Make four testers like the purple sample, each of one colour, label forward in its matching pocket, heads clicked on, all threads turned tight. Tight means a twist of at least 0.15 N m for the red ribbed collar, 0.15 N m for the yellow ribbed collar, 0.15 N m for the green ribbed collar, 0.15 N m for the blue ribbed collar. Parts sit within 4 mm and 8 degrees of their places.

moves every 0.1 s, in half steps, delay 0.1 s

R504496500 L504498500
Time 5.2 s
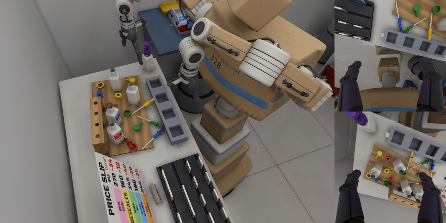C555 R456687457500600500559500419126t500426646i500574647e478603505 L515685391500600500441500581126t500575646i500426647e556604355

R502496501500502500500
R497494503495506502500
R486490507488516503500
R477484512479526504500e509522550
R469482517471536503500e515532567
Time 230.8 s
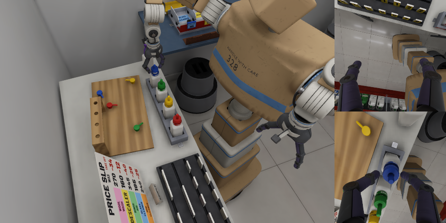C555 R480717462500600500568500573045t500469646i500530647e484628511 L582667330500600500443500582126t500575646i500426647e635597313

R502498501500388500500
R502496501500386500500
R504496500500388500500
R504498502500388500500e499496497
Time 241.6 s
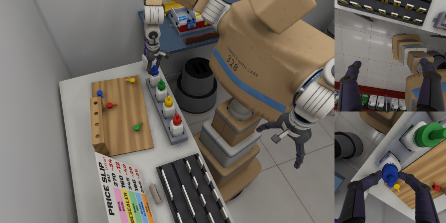C555 R480719462500600501442501419029t500477646i500523646e484630511 L582667330500600500443500582126t500575646i500426647e635597313

R502498501499552502500e501496498
R503498499499552502500
R503496499500480500500
hold
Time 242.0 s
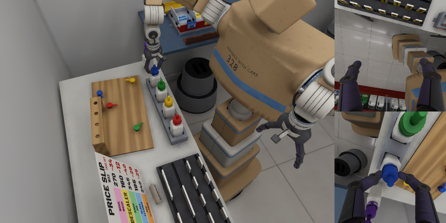C555 R480719462500600500420500440029t500477646i500523646e484630511 L582667330500600500443500582126t500575646i500426647e635597313

hold
hold
hold
Rt500510497i500485496
Rt500500499i500499500
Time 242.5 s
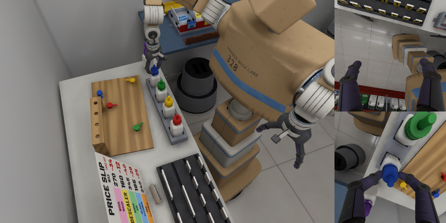C555 R480719462501600500431500428029t500477646i500523646e484630511 L582667330500600500443500582126t500575646i500426647e635597313

Rt500498500i500502500
Rt500496500i500504500
Rt500492500i500508499
Rt500492500i500508500
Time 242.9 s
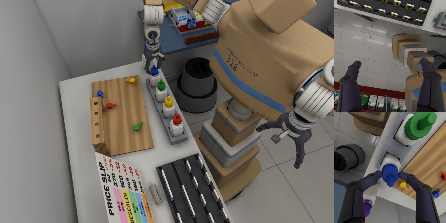C555 R480719462501600500431500428038t500472646i500527646e484630511 L582667330500600500443500582126t500575646i500426647e635597313

Rt500495500i500505500
hold
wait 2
R502480501
R502460501i500499500
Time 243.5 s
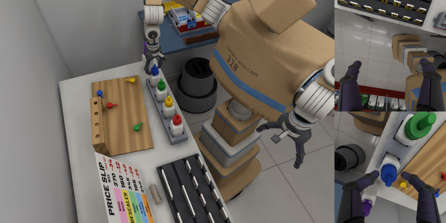C555 R480719462501600500431500428048t500467646i500532646e484630511 L582667330500600500443500582126t500575646i500426647e635597313

R500436496500492500500i500500501
R495422487499484502500e511460494
R487432479497476501500e512452483
R477450473497470503500
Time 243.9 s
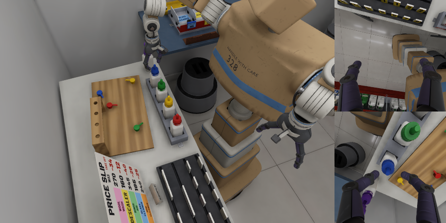C555 R479705460500600499437499423048t500467646i500532647e487622511 L582667330500600500443500582126t500575646i500426647e635597313

R453468462498460506500i500500499
R437480455498452506500
R437490460498454506500
R446500468497462507500
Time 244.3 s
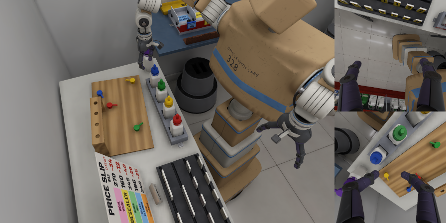C555 R468699452498600497463496407047t500467646i500532646e485618503 L582667330500600500443500582126t500575646i500426647e635597313

R434518465496454509500
R419536456496440509500
R411558453497430512500
R414574457498430514500e469554445
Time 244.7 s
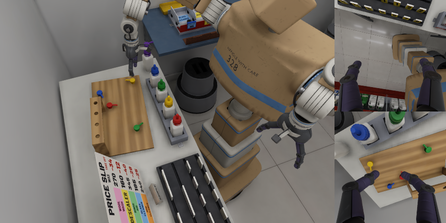C555 R450707442494600492508493401048t500467646i500532646e480622492 L582667330500600500443500582126t500575646i500426647e635597313

R416584462497430516500e467580451
R419592465497430516500e472584449
R425592468499434517500e481574442
R433584469499438517500e489570439
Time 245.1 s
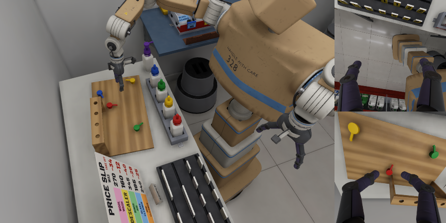C555 R434724435491599488550494414048t500467646i500532646e474637480 L582667330500600500443500582126t500575646i500426647e635597313

R449564476500454515500
R470538485500472511500
R488516493499486506500
hold
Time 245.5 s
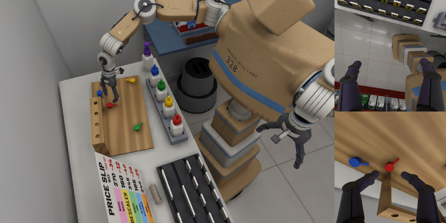C555 R424736430487598485574500433048t500467646i500532646e474645472 L582667330500600500443500582126t500575646i500426647e635598313

R502498501
hold
hold
R500506500
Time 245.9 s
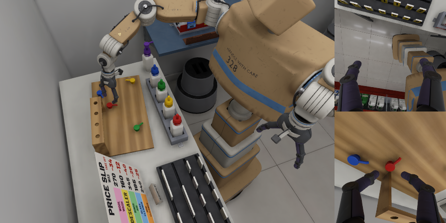C555 R424737430486598485574500433048t500467646i500532646e474645472 L582667330500600500443500582126t500575646i500426647e635598313

R499520497t500504500i500496500
R498536495
R496546494t500504500i500496500
R496540494t500504500i500496500
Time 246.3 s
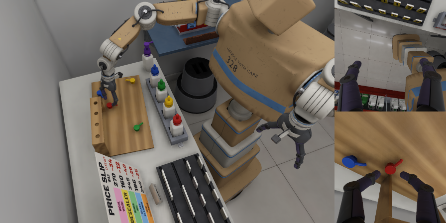C555 R422745428487598485574500433040t500471646i500528646e474651468 L582667330500600500443500582126t500575646i500426647e635598313

R499528497t500504500i500496500
R502512501t500504500i500496500
Rt500504500i500496500
Rt500504500i500496500
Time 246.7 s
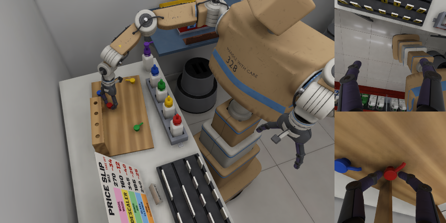C555 R422748428486598485574500433030t500476646i500524646e475654466 L582667330500600500443500582126t500575646i500426647e635598313

Rt500504500i500496500
Rt500504500i500496500
Rt500499500i500500501
Rt500507498i500489497
Rt500515494i500477490
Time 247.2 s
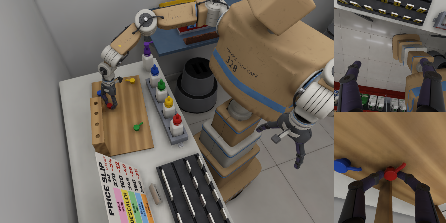C555 R422748428486598485574500433025t500479646i500521647e475654466 L582667330500600500443500582126t500575646i500426647e635598313

R504494502t500524489i500466482
R504482502t500534480i500453468
R506464501500502500500t500536478i500451465
R521438492500510500500t500537478i500450464
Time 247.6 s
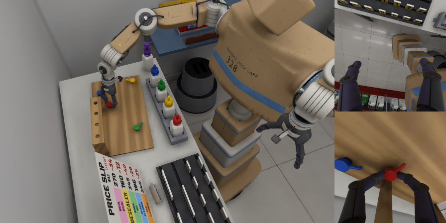C555 R422743428486598485573500432021t500481644i500520645e474652468 L582667330500600500443500582126t500575646i500426647e635598313

R540418482501518498500t500536479
R561412474502526496500
R578414466502534496500
R586414463502540494500
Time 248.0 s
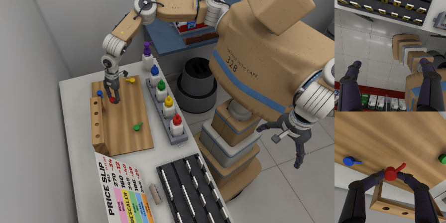C555 R433727422484598488560500420021t500482644i500520645e474640473 L582667330500600500443500582126t500575646i500426647e635598313

R586414463502540494500e511446481
R587414459502540496500e519428467
R586420461503538497500e526426455
R591426461503540497500e536424448
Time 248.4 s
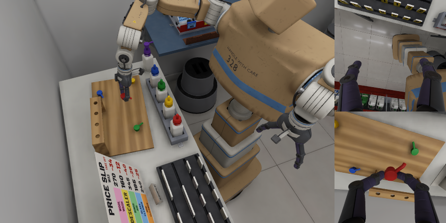C555 R451710414483598494535500406021t500482644i500520645e478626468 L582667330500600500443500582126t500575646i500426647e635597313

R595432456501542498500e544424443
R602442455501544498500e548436438
R607454453501542498500e553446432
R610468452503540499500e559454428
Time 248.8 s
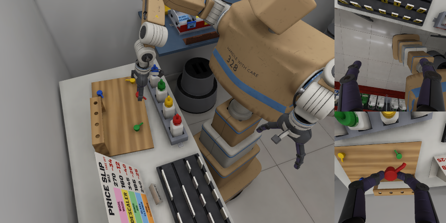C555 R474697403482598500501500400021t500482644i500520645e488612456 L582667329500600500443500582126t500575646i500426647e635597313

R610478452503540499500e561468424
R613488451500542500500e566476422
R610496452499542502500e565488424
R599506458499538502500e557504429
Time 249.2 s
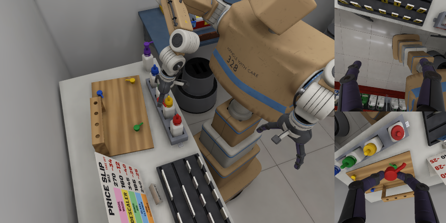C555 R498695392481598507471501404021t500482644i500520645e502606440 L582667329500600500443500582126t500575646i500426647e635597313

R583514464499536502500
R551520478499526502500
R522522494500516500500
R506514502
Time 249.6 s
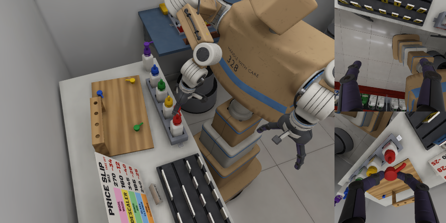C555 R507699388481598510456501410021t500482644i500520645e508609430 L582667329500600500443500582126t500575646i500426647e635597313

R500504504498502499500
hold
hold
hold
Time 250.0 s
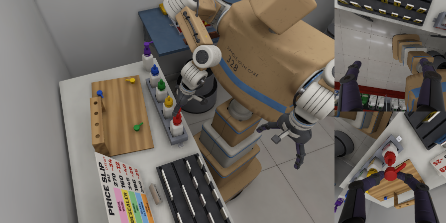C555 R507700388482598510455500411021t500482644i500520645e508610430 L582667329500600500443500582126t500575646i500426647e635597313

hold
hold
R499498506
R499498506
hold
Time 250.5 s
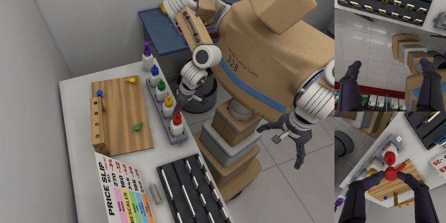C555 R507700388482598509455500411021t500482644i500520645e508610431 L582667329500600500443500582126t500575646i500426647e635597313

hold
R500508504
R502518505
R503526503
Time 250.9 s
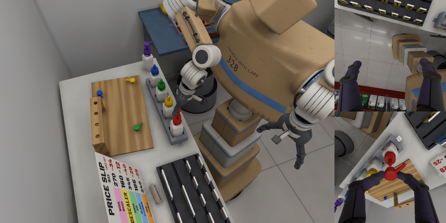C555 R507702388482598510455500411021t500482644i500520645e507611430 L582667329500600500443500582126t500575646i500426647e635597313

R503528503
R500522504
R500514504
R500506504
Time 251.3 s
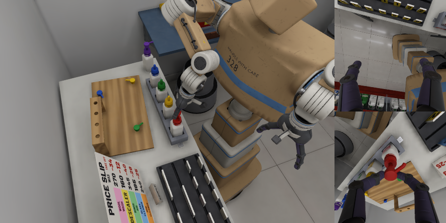C555 R507707388482598510455500411021t500482644i500520645e506614429 L582667329500600500443500582126t500575646i500426647e635597313

hold
hold
R501510503
R501520503
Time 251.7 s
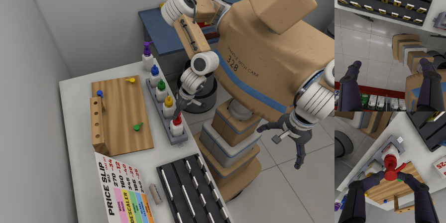C555 R507708388482598509455500411021t500482644i500520645e506615428 L582667329500600500443500582126t500575646i500426647e635597313

R500528504
R500530504
R500522504
Rt500528486i500459477
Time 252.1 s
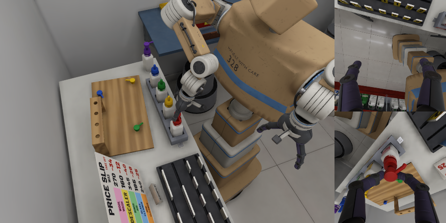C555 R507713389482598510455500411014t500486643i500516644e505618427 L582667329500600500443500582126t500575646i500426647e635597313

R503496503t500506498i500488496
R503482503t500480506i500522507
R504476502t500478506i500525507
R504478502t500481504i500523505
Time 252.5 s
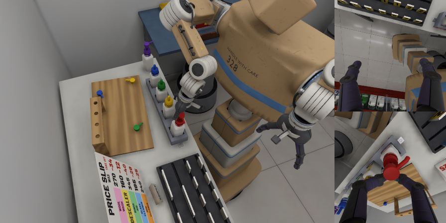C555 R507711389482598509455500411012t500484643i500512643e505617428 L582667329500600500443500582126t500575646i500426647e635597313

R501486503
hold
hold
R500498504
